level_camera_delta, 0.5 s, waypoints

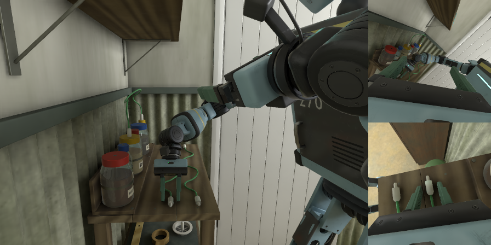R -43 383 624, 2 81 -59, -100 -1 -5, 38. L 84 1 374, -32 7 94, 84 -43 32, 110. Base. Camera 399, 0 21 98, 100 0 0

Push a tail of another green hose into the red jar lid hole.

R500500500500500500462 L500500500 B500500500
